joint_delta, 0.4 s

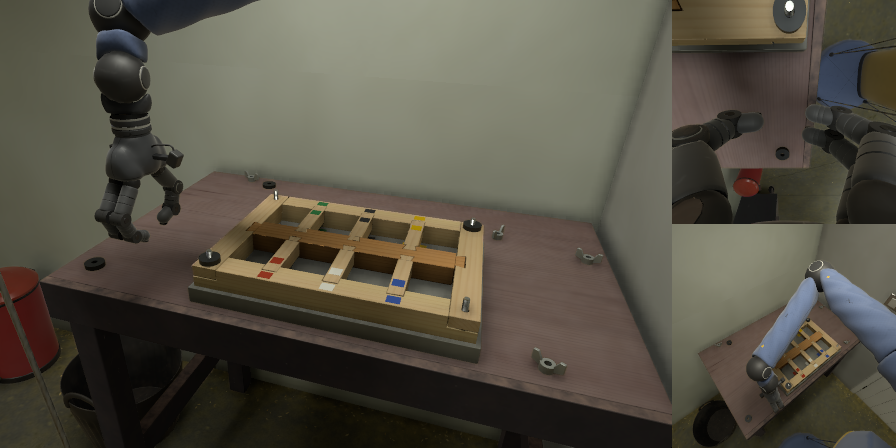R joints 83 33 -115 130 -72 -23 19, 475 -123 111, 0 -1 -100, -97 24 -1, 48, tips 0 -36 159, 15 34 161, -15 34 160. Torso joints 914. Base. Camera -218 -532 499, 89 10 -45, 12 -99 3

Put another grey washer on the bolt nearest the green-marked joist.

R508388496432521531703501t500500500i500500500m500500500
